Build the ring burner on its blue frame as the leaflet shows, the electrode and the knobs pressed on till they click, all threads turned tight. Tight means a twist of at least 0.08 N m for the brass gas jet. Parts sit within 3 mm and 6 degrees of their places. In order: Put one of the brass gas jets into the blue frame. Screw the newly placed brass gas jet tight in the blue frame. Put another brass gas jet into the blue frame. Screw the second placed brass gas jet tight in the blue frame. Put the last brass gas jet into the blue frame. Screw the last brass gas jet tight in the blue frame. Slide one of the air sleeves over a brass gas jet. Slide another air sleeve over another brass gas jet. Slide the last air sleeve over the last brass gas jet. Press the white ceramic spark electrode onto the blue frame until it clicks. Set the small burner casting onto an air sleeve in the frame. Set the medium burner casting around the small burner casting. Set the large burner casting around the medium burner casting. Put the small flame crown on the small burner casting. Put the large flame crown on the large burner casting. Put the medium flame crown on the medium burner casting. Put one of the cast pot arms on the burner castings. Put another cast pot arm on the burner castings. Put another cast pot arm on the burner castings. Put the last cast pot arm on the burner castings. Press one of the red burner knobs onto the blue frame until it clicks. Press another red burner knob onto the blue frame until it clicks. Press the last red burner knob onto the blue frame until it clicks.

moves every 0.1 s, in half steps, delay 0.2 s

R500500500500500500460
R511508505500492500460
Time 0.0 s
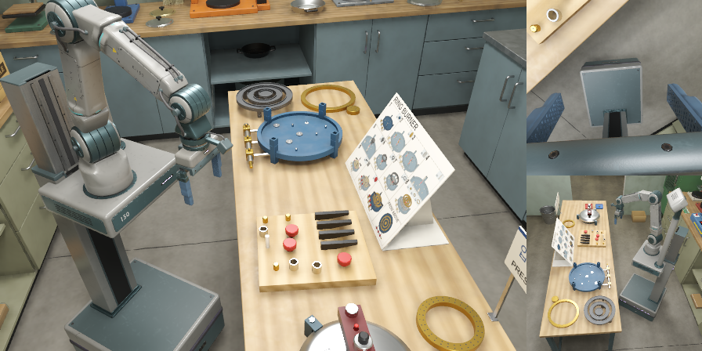C537 R455667459500600499451500413110e388574505

R526522515500480500460
R547540527500466500461
R564554536500452500500
R577564542500442500500
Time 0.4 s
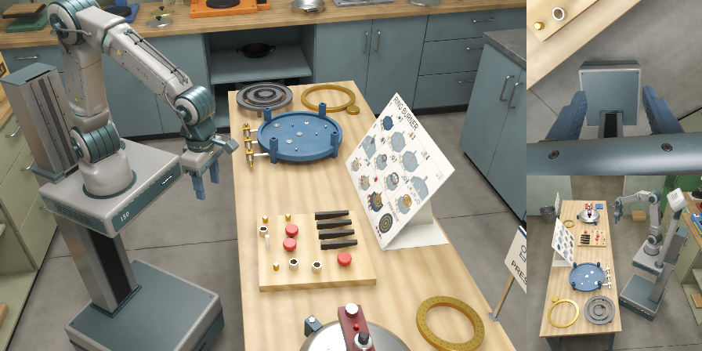C537 R459670461500600499459500409043e390574504

R583572548500436500500
R588574551500432498500
R588574551500432498500
R588574551500432498500
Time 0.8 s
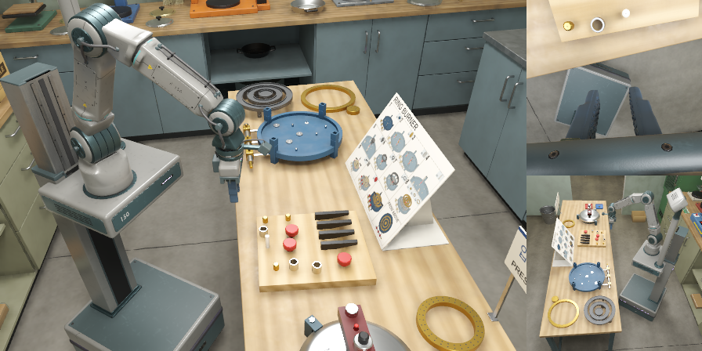C537 R475684470500600499501499400031e402579497

R588574551500434500500
R585572550500436500500
R581568546500438498500
R566556538500448498500
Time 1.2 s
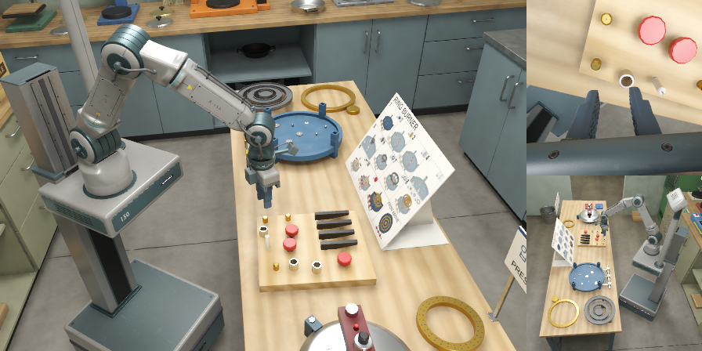C537 R494699481500600499548499412031e419590491

R551542529502460498500
R532526517500476498500
R513512507500490498500
hold
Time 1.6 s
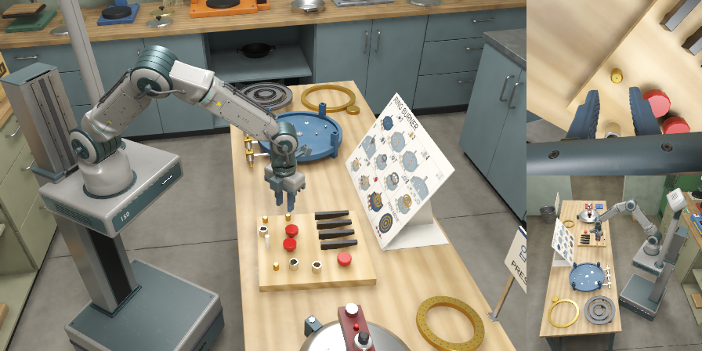C537 R507710488501600500575500434031e433602488

hold
hold
hold
R500510500
R502524500
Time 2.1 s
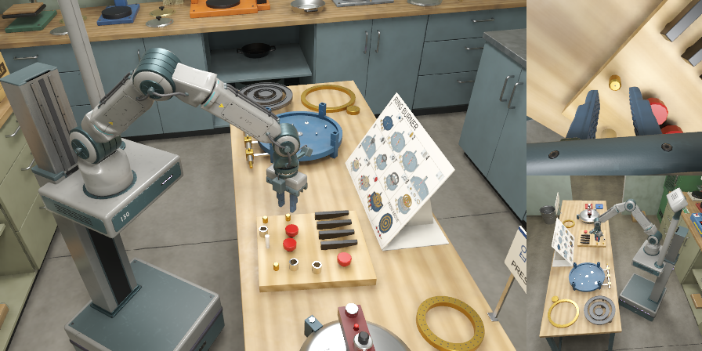C537 R508711489501600500577499436031e434604488

R502538500
R502542500
R500536498
R500526498
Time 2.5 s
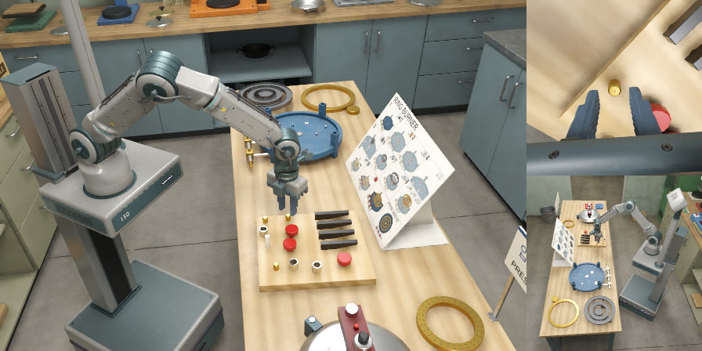C537 R508716489501600500577499436031e436606488

R500516500
R500510502
hold
hold
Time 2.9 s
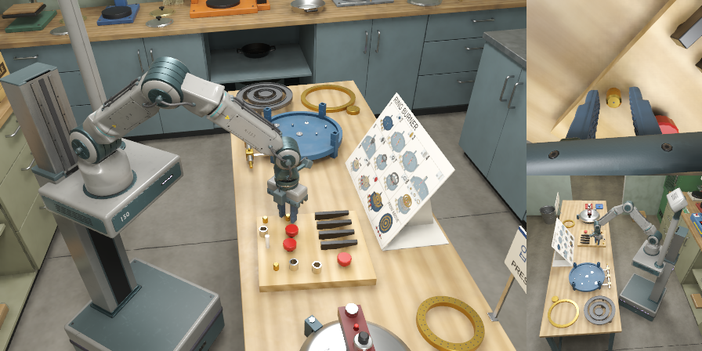C537 R508721488501600500576499436031e438609487

R500498500500500500469
hold
hold
hold
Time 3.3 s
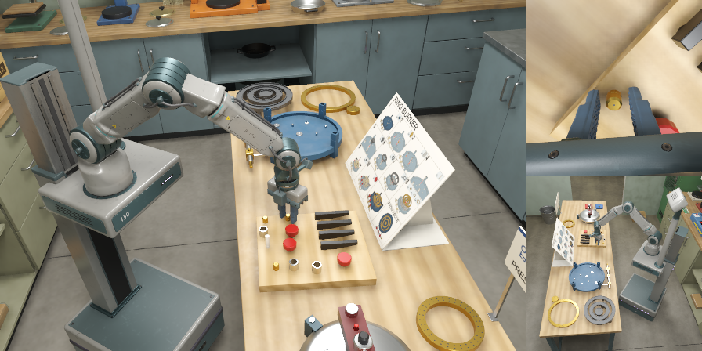C537 R508722489501600500576499436016e438609487

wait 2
R500474504500496500500
R501448512500490500500
R504446536500474500500
R506462562500454500500
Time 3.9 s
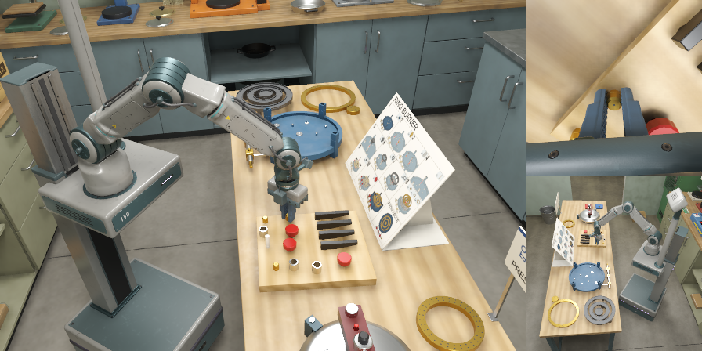C537 R508722489501600500577499436014e438608487

R511482589498434502500
R515492607498422502500
R516498617500414500500
R516498619502412500500
